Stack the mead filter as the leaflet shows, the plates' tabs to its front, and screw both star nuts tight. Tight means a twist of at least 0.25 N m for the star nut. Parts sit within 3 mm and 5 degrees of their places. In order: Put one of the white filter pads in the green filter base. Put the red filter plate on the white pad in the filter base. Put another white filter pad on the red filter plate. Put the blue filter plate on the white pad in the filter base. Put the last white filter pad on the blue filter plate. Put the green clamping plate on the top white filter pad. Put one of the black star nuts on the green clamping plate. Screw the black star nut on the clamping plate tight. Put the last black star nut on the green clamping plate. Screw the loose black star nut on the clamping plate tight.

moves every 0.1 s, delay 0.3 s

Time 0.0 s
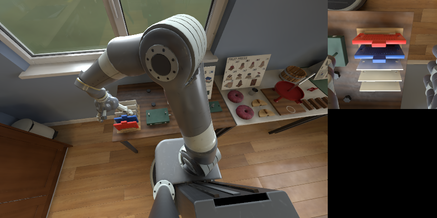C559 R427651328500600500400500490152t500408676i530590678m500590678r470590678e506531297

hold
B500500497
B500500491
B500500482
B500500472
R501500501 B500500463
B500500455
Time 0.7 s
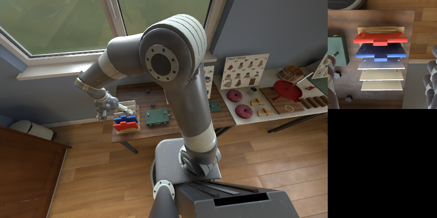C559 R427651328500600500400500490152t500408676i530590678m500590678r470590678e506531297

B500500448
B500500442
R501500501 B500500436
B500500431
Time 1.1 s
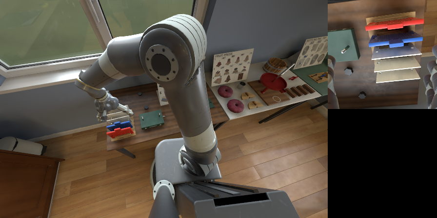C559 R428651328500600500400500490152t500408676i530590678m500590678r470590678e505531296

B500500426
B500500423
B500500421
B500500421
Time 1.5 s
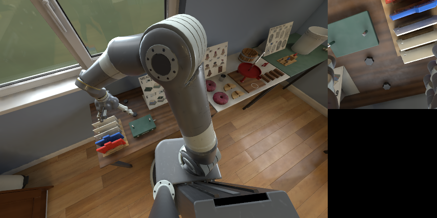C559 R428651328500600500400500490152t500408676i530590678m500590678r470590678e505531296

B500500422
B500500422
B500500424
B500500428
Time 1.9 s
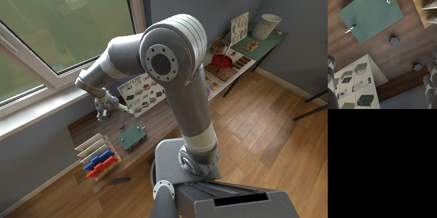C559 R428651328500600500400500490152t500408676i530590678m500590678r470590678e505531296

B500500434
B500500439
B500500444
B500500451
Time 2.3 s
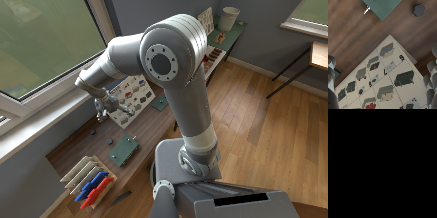C559 R428651328500600500400500490152t500408676i530590678m500590678r470590678e505531296

B500500459
R500499499 B500500468
B500500477
R499500499 B500500485
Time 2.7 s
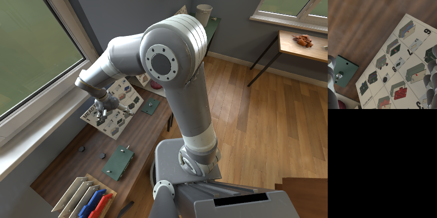C559 R428651328500600500400500490152t500408676i530590678m500590678r470590678e506531296

R499500499
B496500499
R500500499 B489500501
B481500501
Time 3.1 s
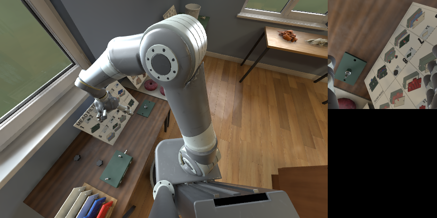C559 R427651328500600500400500490152t500408676i530590678m500590678r470590678e506531297

B473500501
B466500500
B459500500
B453500500
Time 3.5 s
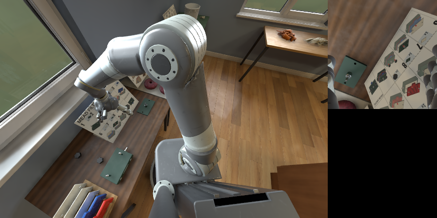C559 R427651328500600500400500490152t500408676i530590678m500590678r470590678e506531298

B448500500
B443500500
B438500500
B435500500
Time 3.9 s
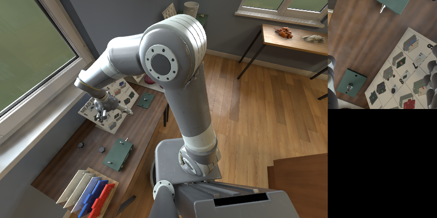C559 R427651328500600500400500490152t500408676i530590678m500590678r470590678e506531300

B432500500
B431500500
B431500500
B431500500
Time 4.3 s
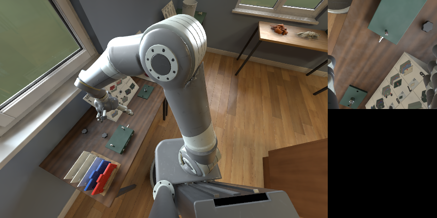C559 R427651328500600500400500490152t500408676i530590678m500590678r470590678e506531301

B432500500
B434500500
B438500500
B441500500
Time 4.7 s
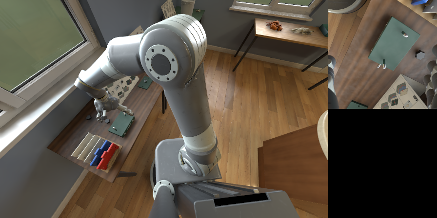C559 R427651328500600500400500490152t500408676i530590678m500590678r470590678e506531301

B445500500
B451500501
B457500501
B464500500
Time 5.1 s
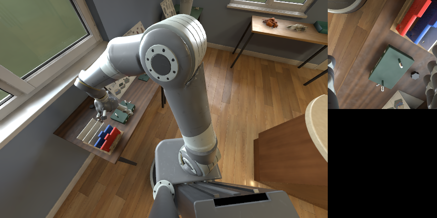C559 R428651328500600500400500490152t500408676i530590678m500590678r470590678e506531300

B471500500
B478500500
B486500500
B494500500
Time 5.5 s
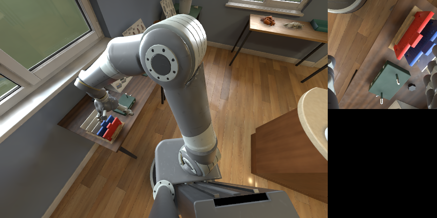C559 R427651328500600500400500490152t500408676i530590678m500590678r470590678e506531299

hold
hold
hold
hold
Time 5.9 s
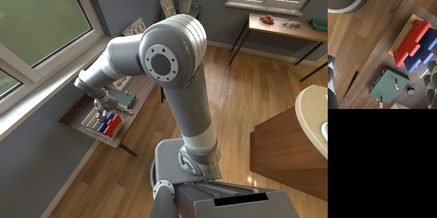C559 R427651328500600500400500490152t500408676i530590678m500590678r470590678e506531297

R498500501500501500500t500506500i500494500m500494500r500494500
R496501501500502500500t500512500i500488500m500488500r500488500
R492502501500503501500i500489500m500489500r500489500
R489502502500505502500t500510499i500490499m500490499r500490499
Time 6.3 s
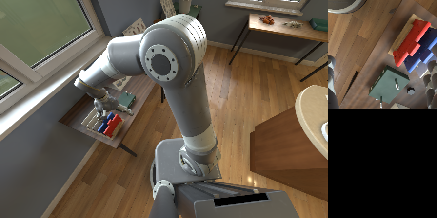C559 R427651328500600500400500491152t500408676i530590678m500590678r470590678e506531297

R485502503500506502500t500508499i500490499m500490499r500490499
R480503504500507502500t500507500i500489500m500489500r500489500
R476505504500509502500t500506500i500488500m500488500r500488500
R474505504500511503500t500507500i500488500m500488500r500488500
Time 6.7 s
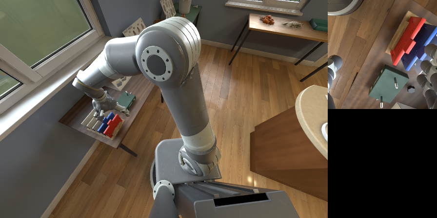C559 R423652328499600500400499497132t500421676i530576678m500576678r470576678e504532298

R473504504501511504500t500507500i500488500m500488500r500488500
R471504505501511504500t500508499i500488500m500488500r500488500
R470505505501511503500t500509499i500488500m500488500r500488500
R471506505501510503500t500510500i500488500m500488500r500488500
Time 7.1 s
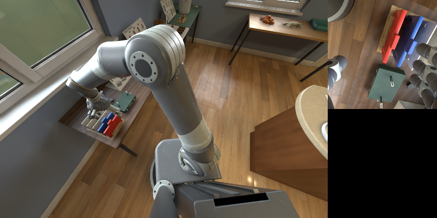C559 R412654330495600500401495512110t500429676i530561678m500561678r470561678e498536301

R471506504501509503500t500510500i500488500m500488500r500488500
R472505504501507503500t500511500i500488500m500488500r500488500
R471506505501506502500t500511500i500488500m500488500r500488500
R471507504501504502500t500510500i500488500m500488500r500488500
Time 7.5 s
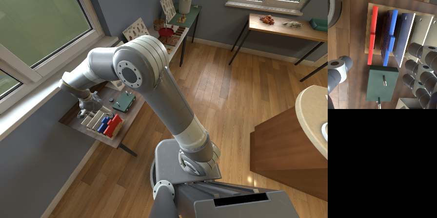C559 R399656332492600502404491528087t500438676i530548678m500548678r470548678e490542303

R471507503501502502500t500512500i500488500m500488500r500488500
R471506504500501501500t500512500i500488500m500488500r500488500
R471507503500501501500t500512500i500488500m500488500r500488500
R471508504t500512500i500494500m500494500r500494500
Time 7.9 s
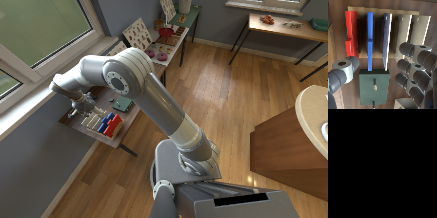C559 R386659334490599504407489535061t500449676i530534678m500534678r470534678e480550304

R470507503t500512500i500495500m500495500r500495500
R471507503t500512500i500496500m500496500r500496500
R472508503t500513500
R474509503t500506500i500499500m500499500r500499500
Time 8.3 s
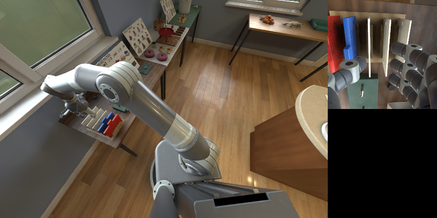C559 R373663336489599504408489537037t500462676i530522678m500522678r470522678e470560305

R478510503t500507498i500495499m500495499r500495499
R481510503t500503500i500499500m500499500r500499500
R485509502t500506498i500497499m500497499r500497499
R488508501t500512496i500495498m500495498r500495498
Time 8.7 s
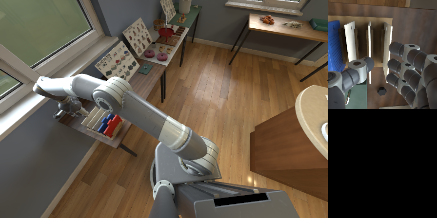C559 R360666337489599504408489537022t500474676i530519678m500519678r470519678e461574305

R492507501t500501500i500501500m500501500r500501500
R496507501t500504499i500498500m500498500r500498500
R499505501t500497502i500504501m500504501r500504501
R500503500t500498502i500503501m500503501r500503501
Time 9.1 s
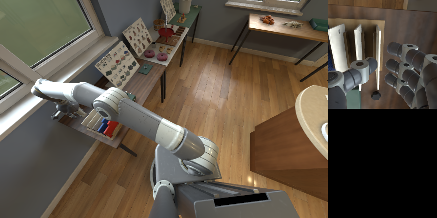C559 R354670338489599504408488536010t500482674i530515677m500515677r470515677e455586304

R500501500
hold
hold
hold
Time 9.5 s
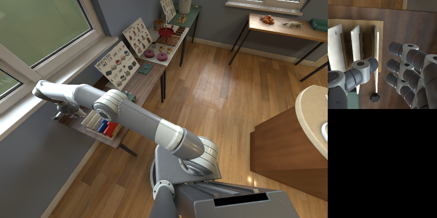C559 R353673338489599504408488536014t500480675i530518678m500518678r470518678e454589304

R501504500
R501510500
R501515499
R501519499
R502521499
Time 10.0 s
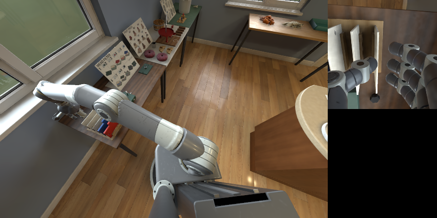C559 R353674338489599504408488536016t500479676i530518678m500518678r470518678e454589304

R502520499
R501515499
R501510499
R501506500
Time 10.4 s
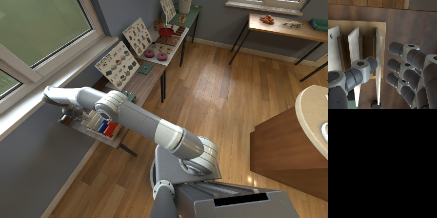C559 R354683338489599504408488536016t500479676i530518678m500518678r470518678e453591305

hold
hold
hold
hold
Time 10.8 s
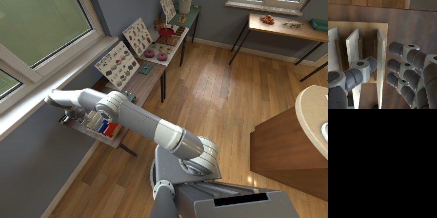C559 R354687338489599504408488536016t500479676i530518678m500518678r470518678e453593305

Rt500504500i500496500m500496500r500496500
Rt500505500i500495500m500495500r500495500
Rt500505500i500495500m500495500r500495500
Rt500505500i500495500m500495500r500495500
Rt500505500i500495500m500495500r500495500
Rt500505500i500495500m500495500r500495500
R500499500t500502500i500495500m500495500r500495500
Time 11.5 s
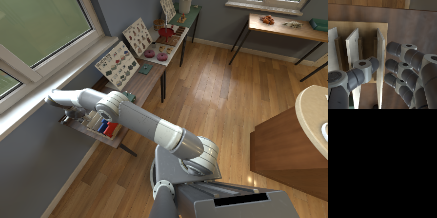C559 R354687338489599504408488536008t500483676i530514678m500514678r470514678e453592305

R500494500t500509496i500496498m500495498r500495498
R500488500t500519490i500491495m500491495r500491495
R501478500t500527484i500487493m500487493r500487493
R502470501501500501500
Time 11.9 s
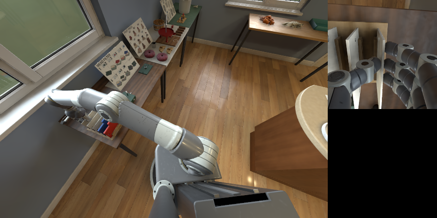C559 R354686338489599504408488536001t500486677i530510679m500510679r470510679e453592305

R507467505502500504500t500526486i500487494m500487494r500487494
R512470509502500507500
R517479513503500509500t500525487
R519487514504500511500
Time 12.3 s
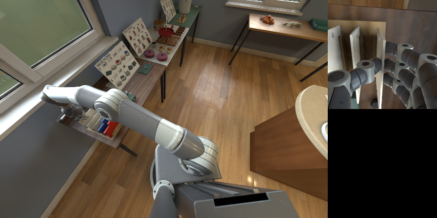C559 R355678338488599505408487536000t500488675i530509677m500509678r470509678e455587305

R522493517505500513500
R526495520506500516500
R529496520507500517500
R529496520507500516500
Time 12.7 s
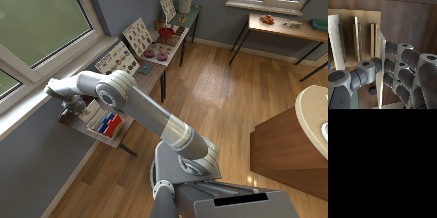C559 R361668343475596510410473535000t500488675i530509677m500509678r470509678e467567308

R527497521506500516500
R527498522506500517500
R527497521506500517500
R527497521507500517500
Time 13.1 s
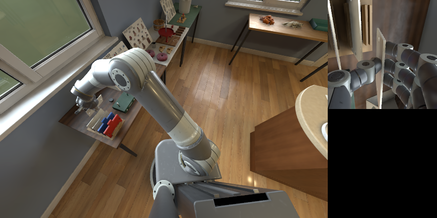C559 R372666352452586520420448531000t500488675i530509677m500509678r470509678e482552310

R528499521507500516500
R530502520506500516500
R534506519506500516500
R537511518507500516500e514515529
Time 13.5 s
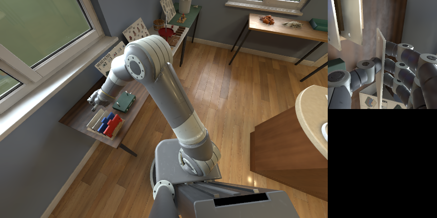C559 R384664362432568527437427525000t500488675i530509677m500509678r470509678e493546314

R540516517507499516500e514523535
R542520515506499516500
R540524513506500516500
R533526511507500516500
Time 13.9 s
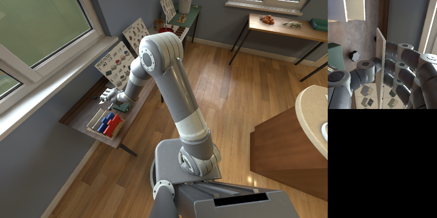C559 R399666371418547533456412518000t500488675i530509677m500509678r470509678e500549323

R523526508506500515500
R513524505505500513500
R507520502504500510500
R502514501503500506500
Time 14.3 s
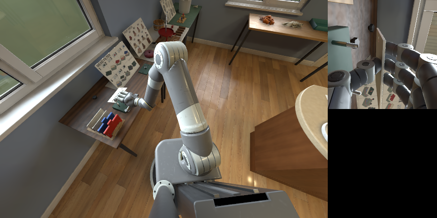C559 R416675376410524536478403509000t500488675i530509677m500509678r470509678e508565342

R500507500502500503500
R500503499
hold
hold
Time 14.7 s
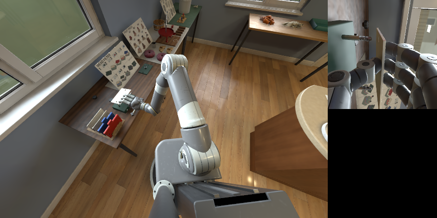C559 R420683378408508538492400503000t500488675i530509677m500509678r470509678e513583353

R499502502
R499504503
R499507502
R499509501
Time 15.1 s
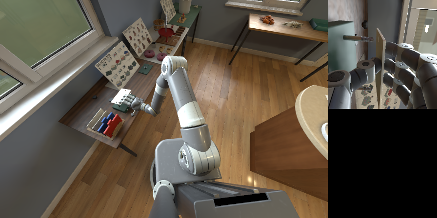C559 R419684378408507538493400502000t500488675i530509677m500509678r470509678e513585353

R500510501
R500510501499500499500
R500513500498500497500
R499516501498500495500
